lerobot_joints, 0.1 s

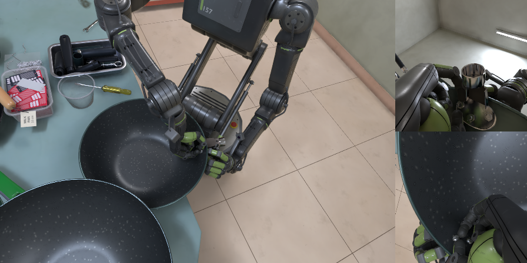R joints 84 2 -94 67 101 -63 113, 475 169 81, -41 76 -50, 44 -31 -84, 0, tips 18 34 107, 20 53 108, 6 44 67, -10 42 59, -21 41 53. L joints 6 14 -13 69 2 68 86, 480 170 82, 41 -81 43, -46 -59 -66, 0, tips 9 -35 105, 26 -56 107, 6 -44 74, -9 -41 66, -21 -40 60. Torso joints 275. Camera 849 244 750, -53 -15 -83, -48 86 16
{"right_j1.pos": 84.0, "right_j2.pos": 2.2, "right_j3.pos": -94.0, "right_j4.pos": 67.0, "right_j5.pos": 101.2, "right_j6.pos": -63.2, "right_j7.pos": 112.8, "right_grip.pos": 0, "right_thumb_x.pos": 17.9, "right_thumb_y.pos": 34.0, "right_thumb_z.pos": 106.9, "right_index_x.pos": 19.5, "right_index_y.pos": 53.2, "right_index_z.pos": 107.8, "right_middle_x.pos": 6.4, "right_middle_y.pos": 44.4, "right_middle_z.pos": 66.5, "right_ring_x.pos": -10.0, "right_ring_y.pos": 41.9, "right_ring_z.pos": 58.9, "right_little_x.pos": -21.2, "right_little_y.pos": 40.8, "right_little_z.pos": 53.4, "left_j1.pos": 6.0, "left_j2.pos": 14.1, "left_j3.pos": -12.7, "left_j4.pos": 68.9, "left_j5.pos": 2.2, "left_j6.pos": 67.9, "left_j7.pos": 85.5, "left_grip.pos": 0, "left_thumb_x.pos": 9.5, "left_thumb_y.pos": -35.2, "left_thumb_z.pos": 105.3, "left_index_x.pos": 25.6, "left_index_y.pos": -56.3, "left_index_z.pos": 106.8, "left_middle_x.pos": 6.2, "left_middle_y.pos": -44.1, "left_middle_z.pos": 73.9, "left_ring_x.pos": -9.4, "left_ring_y.pos": -40.9, "left_ring_z.pos": 66.3, "left_little_x.pos": -21.4, "left_little_y.pos": -39.6, "left_little_z.pos": 59.5, "t1.pos": 274.9}

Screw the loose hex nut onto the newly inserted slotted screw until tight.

{"right_j1.pos": 83.9, "right_j2.pos": 2.1, "right_j3.pos": -94.0, "right_j4.pos": 66.6, "right_j5.pos": 101.3, "right_j6.pos": -63.3, "right_j7.pos": 112.6, "right_grip.pos": 0, "right_thumb_x.pos": 18.6, "right_thumb_y.pos": 38.4, "right_thumb_z.pos": 104.4, "right_index_x.pos": 19.8, "right_index_y.pos": 51.0, "right_index_z.pos": 106.9, "right_middle_x.pos": 6.3, "right_middle_y.pos": 44.0, "right_middle_z.pos": 67.0, "right_ring_x.pos": -10.1, "right_ring_y.pos": 41.9, "right_ring_z.pos": 58.8, "right_little_x.pos": -20.9, "right_little_y.pos": 40.5, "right_little_z.pos": 53.8, "left_j1.pos": 5.9, "left_j2.pos": 14.0, "left_j3.pos": -12.7, "left_j4.pos": 69.1, "left_j5.pos": 2.2, "left_j6.pos": 67.9, "left_j7.pos": 85.5, "left_grip.pos": 4, "left_thumb_x.pos": 18.5, "left_thumb_y.pos": -33.3, "left_thumb_z.pos": 105.3, "left_index_x.pos": 17.6, "left_index_y.pos": -61.3, "left_index_z.pos": 107.8, "left_middle_x.pos": 6.1, "left_middle_y.pos": -44.5, "left_middle_z.pos": 73.3, "left_ring_x.pos": -9.4, "left_ring_y.pos": -41.0, "left_ring_z.pos": 65.5, "left_little_x.pos": -21.3, "left_little_y.pos": -39.6, "left_little_z.pos": 59.6, "t1.pos": 274.9}
